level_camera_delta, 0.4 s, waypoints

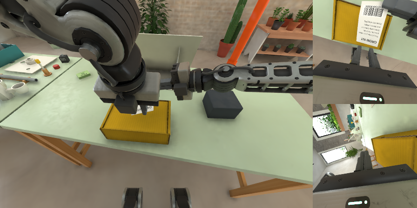R -6 253 318, -91 31 26, 30 95 -8, 0. L -47 237 196, 2 97 26, 100 0 -9, 22. Base. Head 0 48. Camera 429, 0 74 67, 100 0 0

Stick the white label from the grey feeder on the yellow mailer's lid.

R501501502500500500500 L501501502500500500500 B502499499 E500500
